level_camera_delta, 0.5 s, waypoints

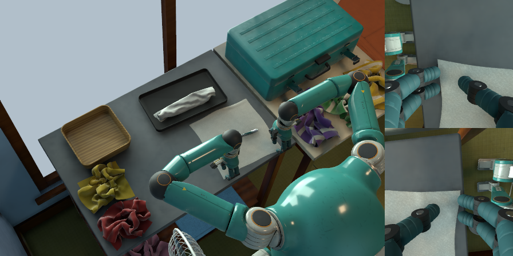R 380 1660 945, 1 100 -3, 52 -3 -85, 22, tips 0 -20 146, 12 19 147, -12 19 147. L 170 1660 827, 1 100 -2, -52 2 85, 21, tips 0 20 145, 12 -19 146, -12 -18 146. Base. Camera 2466, 2 85 52, 100 -2 0

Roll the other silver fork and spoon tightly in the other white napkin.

R500507501500500500500t500500500i500500500m500500500 L499506500500501501501t500500500i500500500m500500500 B500500500
